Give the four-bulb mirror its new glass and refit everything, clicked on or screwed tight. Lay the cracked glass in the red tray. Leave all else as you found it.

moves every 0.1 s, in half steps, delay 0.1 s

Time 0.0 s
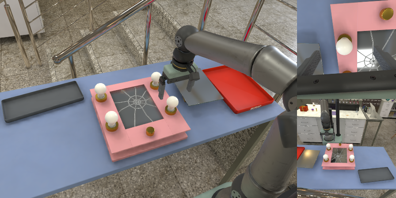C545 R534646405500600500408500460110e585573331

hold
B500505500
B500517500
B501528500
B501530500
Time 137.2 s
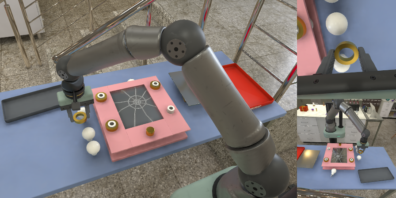C545 R446670388501600499407501463047e520567363

R499564502
R500564500
R501558498
R502546501
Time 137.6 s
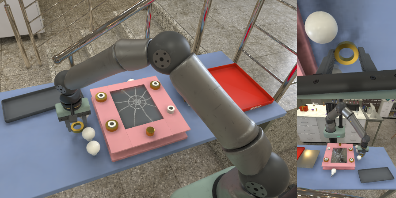C545 R443685388500600500407500463047e514576365

R502526501
R500508500502500501512
hold
hold
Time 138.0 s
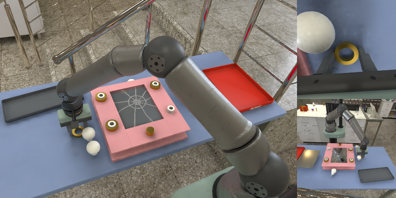C545 R444690388500600500407500463059e513578365

hold
hold
R500500500
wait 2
R500476500
R500452500
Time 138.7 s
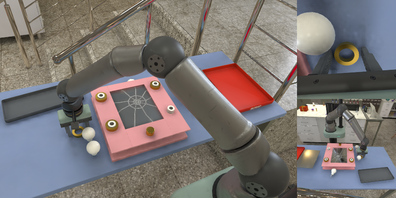C545 R444690388500600500407500463059e513578365

R500438500
R502438501
R505432504
R515432511e532468503
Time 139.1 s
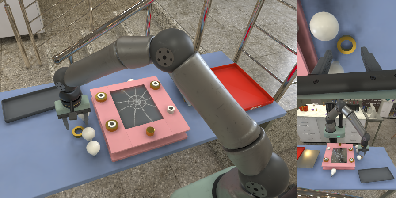C545 R444676388500600500407500463059e516572363

R539446530e543466512
R564462549
R575478558
R581492561
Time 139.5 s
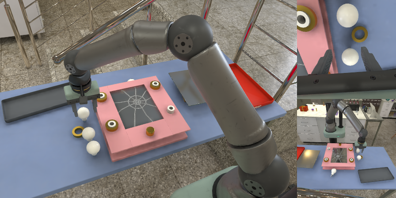C545 R454665396500600501407500463059e525564364

R582498563
R582498563498500499500
R582496563
R583498561
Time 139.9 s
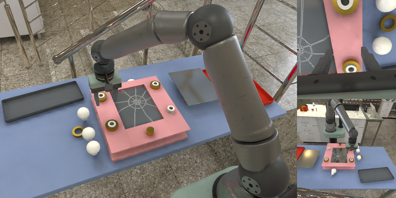C545 R474665411500600500407500463059e539558370

R583496561
R582498563
R582498563
R583498561
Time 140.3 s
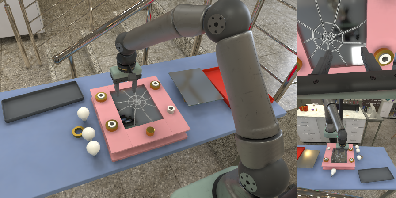C545 R490664423500600500407500463059e546557373

R583496561
R582496563
R579496560
R576498556e543506523
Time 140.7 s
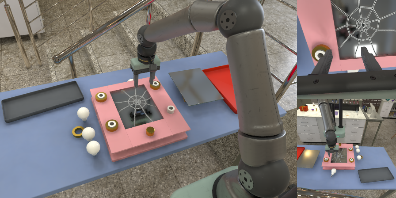C545 R510663439500600500407500463059e557556378

R561498546
R540500533
R518500514
hold
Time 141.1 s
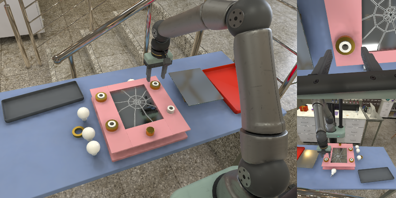C545 R520663446500600500407500463059e562558381

R500500500
hold
R500504500
R498522499
R498542499502498501500
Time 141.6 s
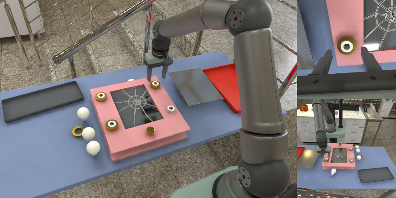C545 R520664446500600500407500463059e562558382

R498548499
R501540498
R500524500
hold
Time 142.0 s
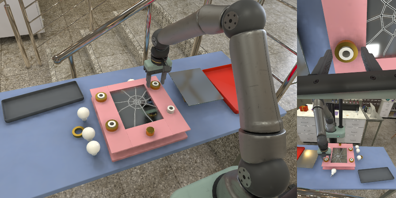C545 R520672446500600500407500462059e561561384

hold
R500500500500500500460
R500500500500500500460
R500500500500500500460
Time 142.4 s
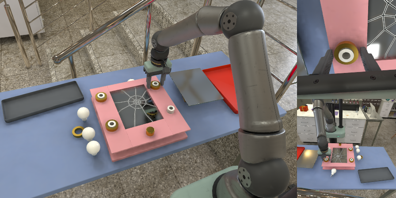C545 R520673446500600501407500462048e561561385

R500500500500500500490
R500500500500500500490
R500496500500500500490
R500490500
R500482500
R501480498
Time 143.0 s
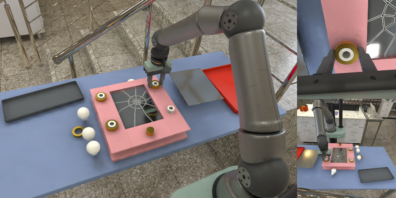C545 R520671446500600501407500462047e561560384

R500488500
hold
hold
hold
R484482496
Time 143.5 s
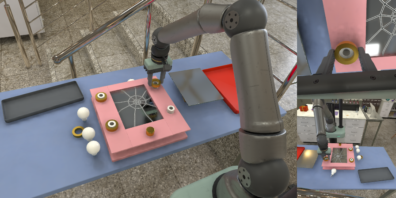C545 R520670446500600501407500462047e561560383

R464466487
R430472475
R409490468
R402500465
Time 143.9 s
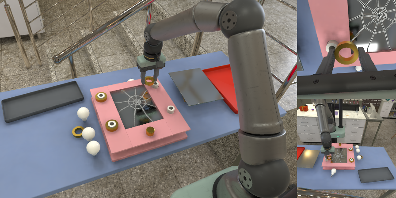C545 R507665441500600500407500462047e555559380

R400500464
R399500466
R399500466
R400500464
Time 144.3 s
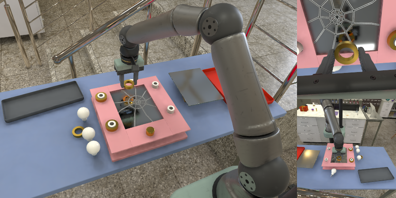C545 R484665433500600500407500462047e543563379

R400498464
R400500464
R400500464
R399500466
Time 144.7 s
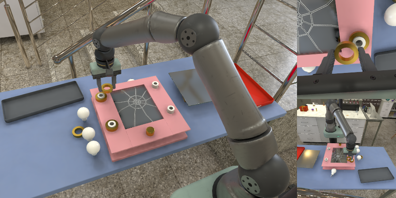C545 R462665425500600500407500462047e530570377

R401504467
R409520468
R421538471
R451554483499500502500e465552505
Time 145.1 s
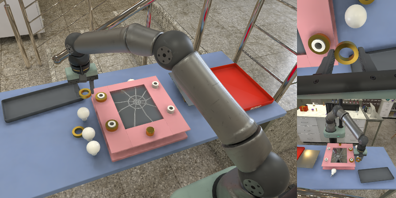C545 R444668419500600500407500462047e520579375

R483564495e483540514
R499566502
R500566500
R501558498
